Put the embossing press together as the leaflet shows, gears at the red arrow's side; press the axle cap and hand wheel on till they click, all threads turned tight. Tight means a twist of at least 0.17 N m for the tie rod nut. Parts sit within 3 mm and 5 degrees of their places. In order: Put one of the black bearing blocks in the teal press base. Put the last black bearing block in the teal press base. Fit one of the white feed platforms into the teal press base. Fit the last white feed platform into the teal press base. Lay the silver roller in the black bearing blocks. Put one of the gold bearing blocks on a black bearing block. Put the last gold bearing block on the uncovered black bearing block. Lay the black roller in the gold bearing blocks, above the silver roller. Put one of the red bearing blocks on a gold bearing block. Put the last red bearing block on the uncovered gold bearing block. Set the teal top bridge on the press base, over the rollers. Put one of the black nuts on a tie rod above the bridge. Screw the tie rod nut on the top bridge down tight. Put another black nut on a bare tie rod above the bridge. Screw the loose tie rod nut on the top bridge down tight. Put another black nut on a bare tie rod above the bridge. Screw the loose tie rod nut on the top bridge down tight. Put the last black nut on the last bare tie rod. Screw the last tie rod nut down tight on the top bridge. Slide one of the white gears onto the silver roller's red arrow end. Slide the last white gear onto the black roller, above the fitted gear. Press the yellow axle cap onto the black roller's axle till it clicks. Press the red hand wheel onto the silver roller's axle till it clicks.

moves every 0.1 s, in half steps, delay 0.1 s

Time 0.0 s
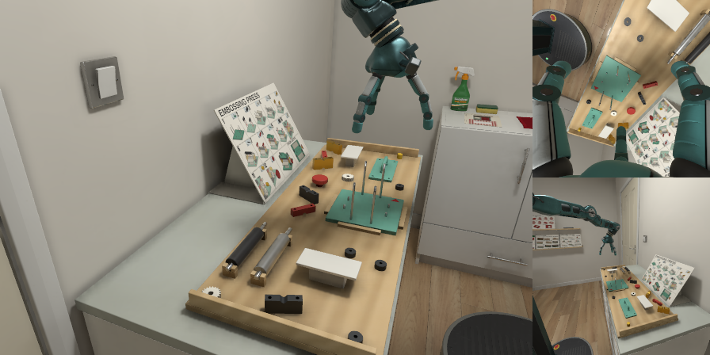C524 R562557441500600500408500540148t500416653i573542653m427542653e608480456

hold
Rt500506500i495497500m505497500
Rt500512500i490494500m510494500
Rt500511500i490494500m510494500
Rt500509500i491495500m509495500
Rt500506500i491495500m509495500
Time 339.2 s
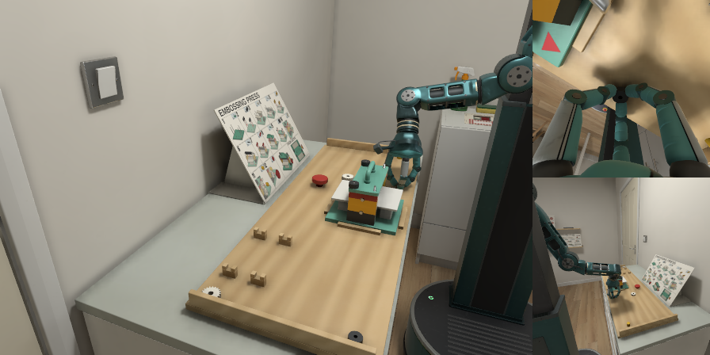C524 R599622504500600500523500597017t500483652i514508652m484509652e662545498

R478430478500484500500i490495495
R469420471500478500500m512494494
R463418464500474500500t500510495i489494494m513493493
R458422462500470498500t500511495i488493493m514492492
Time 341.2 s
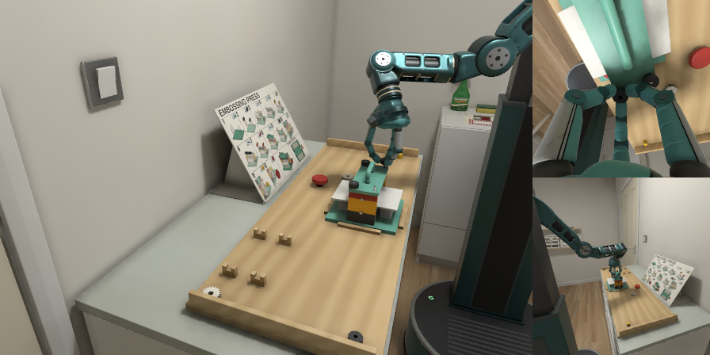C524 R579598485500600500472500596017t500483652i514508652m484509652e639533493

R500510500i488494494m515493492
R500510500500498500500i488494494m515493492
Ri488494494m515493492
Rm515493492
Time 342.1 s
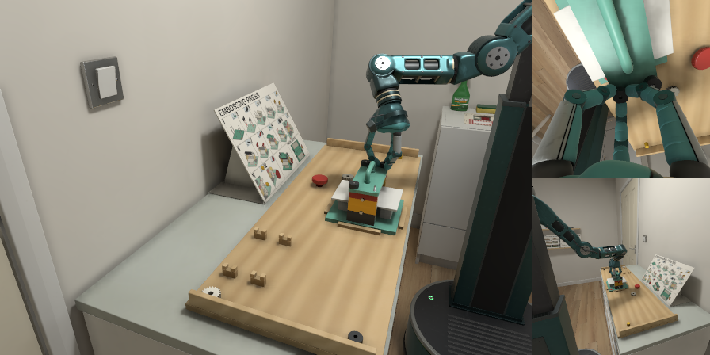C524 R579600485500600500477500597017t500483652i514508652m484509652e639533493

R500500502500586500500i488494494m515493492
R500500500502588502500i488494494m515493492
R500500500502588502500i488494494m515493492
R500500500500588500500i488494494m515493492
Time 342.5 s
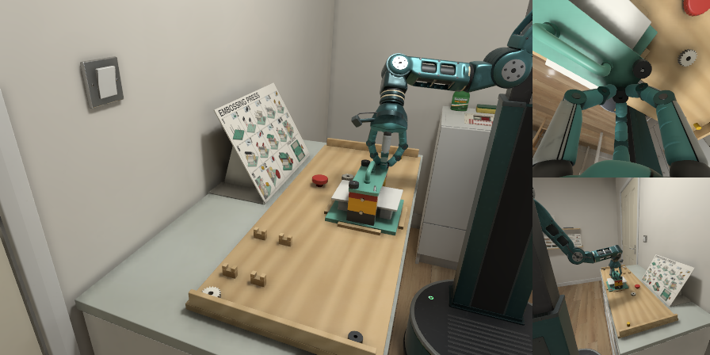C524 R579600485500600501548499588017t500483652i514508652m484509652e653541492

R500500500500590500500i488494494m516493492
R500500498500588502500i488494494m516493492
R500500498500588502500i488494494m516493492
R500500498500582502500i488494494m516494492
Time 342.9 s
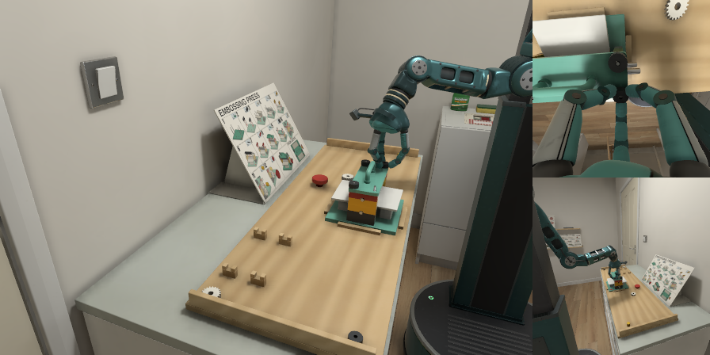C524 R579600485501600500589499546017t500483652i514508652m484509652e659545489

R498500498500552502500i488494494m516494492
Ri487494494m516494492
Ri487494494m516494492
Ri487494494m516494492
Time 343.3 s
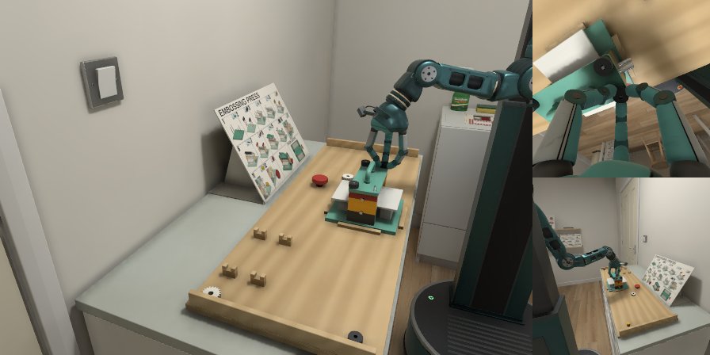C524 R579600485500600500599500516018t500483652i514508653m484509652e663546487

R496500498500500498500t500509496i490496496m512495495
R498498498t500503499i497498499m504498499
R498496498t500499500i501500500m499500500
R500486500t500499500
R500478500t500498499i501501499m499501499
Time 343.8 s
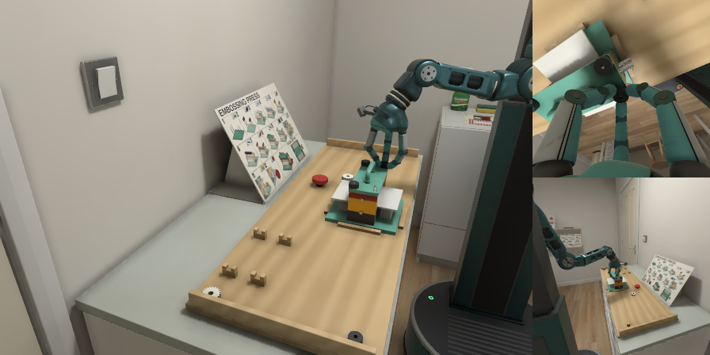C524 R579599485500600500599500516021t500482652i516509653m483510653e662546487

R502484500t500497500i501501499m499501499
Ri504502500
hold
Rt500499500i502501500
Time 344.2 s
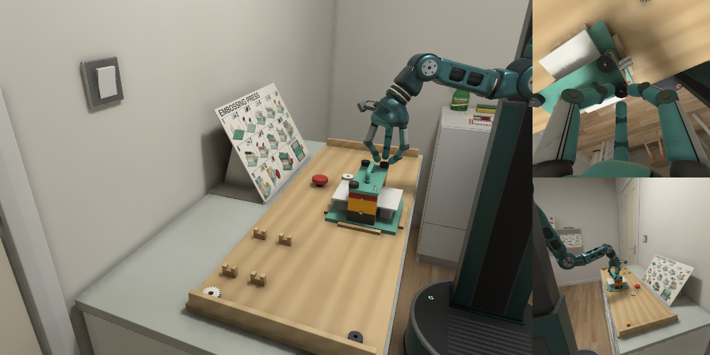C524 R579596485500600500599500516025t500480652i518510653m482511652e662546487

R500500500500492500500t500502500i497498500m502499500
R502500500500456500500t500504500i495497500m504498500
R502502500500418498500
R500500500500400498500t500501500i499499499m501500500
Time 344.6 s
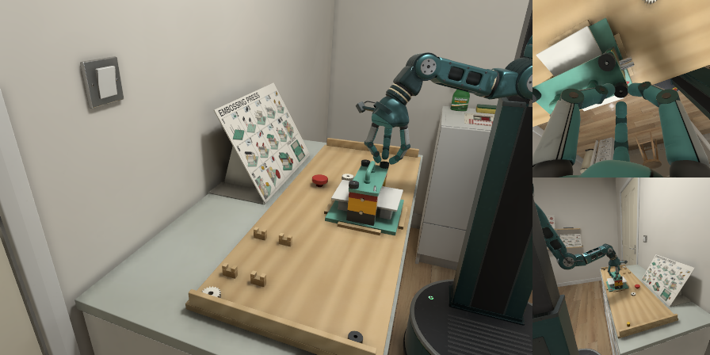C524 R579596485500600500595500530022t500481652i517510653m483510652e662546488

R498498500500398500500t500504499i495497497m505497498
R498500500498398500500t500501500i499500500m501499500
R498500500498398500500t500502499i497498499m503498499
R498500500498396500500t500505498i493496497m507496497
